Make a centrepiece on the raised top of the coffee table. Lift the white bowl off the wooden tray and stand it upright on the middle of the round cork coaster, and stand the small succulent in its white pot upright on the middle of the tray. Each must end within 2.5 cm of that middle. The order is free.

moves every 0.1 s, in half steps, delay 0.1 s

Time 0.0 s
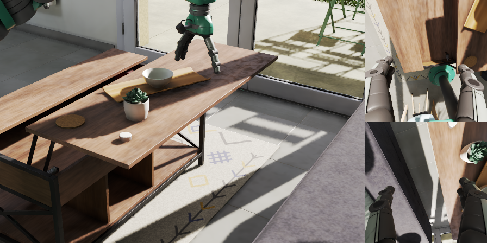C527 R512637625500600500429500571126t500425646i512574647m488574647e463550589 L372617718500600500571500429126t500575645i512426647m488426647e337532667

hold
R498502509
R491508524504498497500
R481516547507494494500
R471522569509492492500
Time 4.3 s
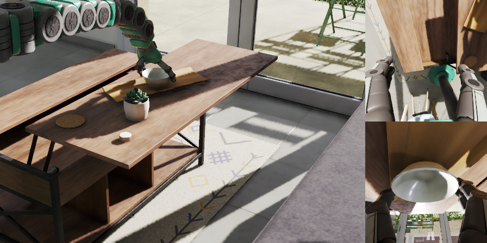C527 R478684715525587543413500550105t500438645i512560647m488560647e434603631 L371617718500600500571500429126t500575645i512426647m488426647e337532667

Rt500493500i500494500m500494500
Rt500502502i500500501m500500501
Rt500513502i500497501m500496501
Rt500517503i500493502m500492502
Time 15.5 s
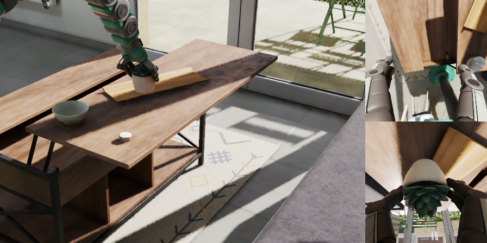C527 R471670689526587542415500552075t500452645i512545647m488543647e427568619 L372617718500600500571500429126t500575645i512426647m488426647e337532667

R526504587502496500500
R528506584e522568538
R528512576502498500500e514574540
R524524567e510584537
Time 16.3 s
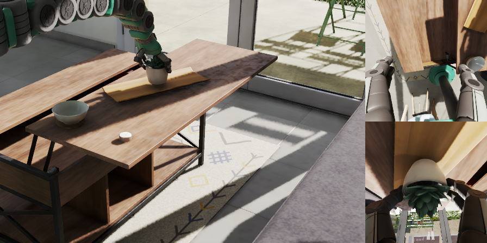C527 R479678714525586544413500550075t500452645i512545647m488543647e433596631 L371617718500600500571500429126t500575645i512426647m488426647e337532667

R500514500
R500506498
hold
hold
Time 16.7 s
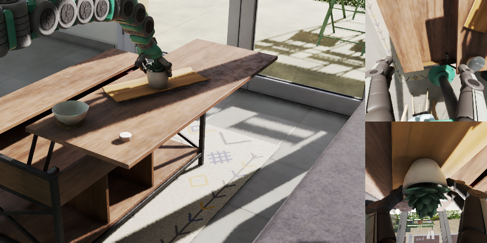C527 R479680714525586544413500550075t500452645i512545647m488543647e433597631 L371617718500600500571500429126t500575645i512426647m488426647e337532667

hold
R500502500t500507500i500494500m500495500
R500500500t500499500i500500501m500499500
R500498500i500501500m500501500
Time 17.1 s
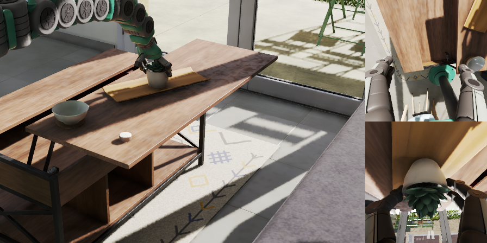C527 R479680714525586544413500550076t500451645i512545647m488543647e433598632 L371617718500600500571500429126t500575645i512426647m488426647e337532667

R500496500t500499500i500502500m500502500
R500494500t500498500i500502500m500503500
R500492500t500497500i500503500m500503500
R500482500t500492500i500508500m500510500
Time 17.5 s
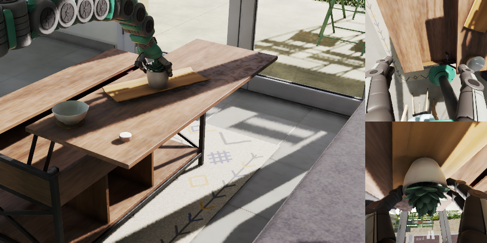C527 R479679714525586544413500550082t500448645i512548647m488546647e433597631 L371617718500600500571500429126t500575645i512426647m488426647e337532667

R500468500t500488500i500513500m500515500
R500444500t500485500i500517500m500519500
R500422498t500483500i500515500m500519500
R496406493t500489500i500514499m500511500
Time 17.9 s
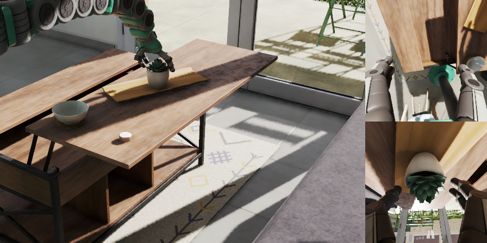C527 R479670714525586544413500550110t500435646i512562647m488562647e432587630 L371617718500600500571500429126t500575645i512426647m488426647e337532667

R489406484i500509499m500508499
R479416468t500496500
R474432452t500498500e486406460
R473444448
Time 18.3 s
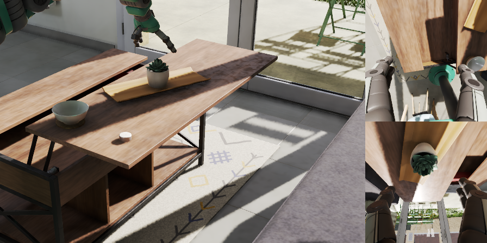C527 R474649707525586545413500550126t500424646i512574646m488573646e429566624 L372617718500600500571500429126t500575645i512426647m488426647e337532667

R473460450m500501500
R475474460 L500500500
R485482475
R491494487 L500500500
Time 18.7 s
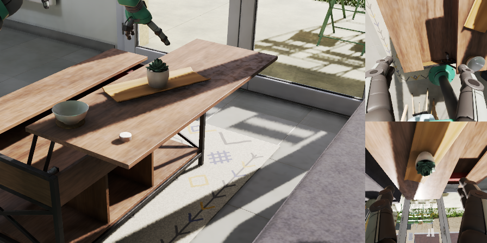C527 R470643699525586545413500550126t500425646i512574646m488574646e424554619 L372617718500600500571500429126t500575645i512426647m488426647e337532667

R497498495
hold
hold
hold
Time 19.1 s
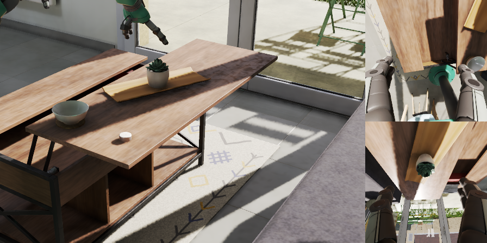C527 R469642698525586544413500550126t500425646i512574646m488574646e424554618 L371617718500600500571500429126t500575645i512426647m488426647e337532667

hold
hold
hold
hold
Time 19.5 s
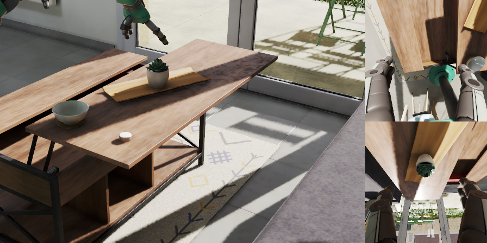C527 R469642698525586544413500550126t500425646i512574646m488574646e424554618 L371617718500600500571500429126t500575645i512426647m488426647e337532667

hold
hold
hold
hold
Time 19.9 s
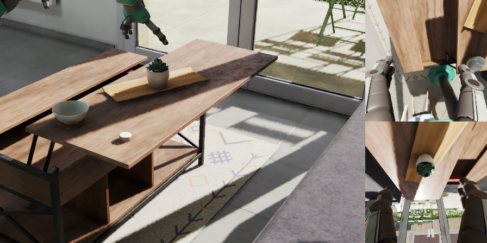C527 R469643698525586544413500550126t500425646i512574646m488574646e424554618 L371617718500600500571500429126t500575645i512426647m488426647e337532667

done
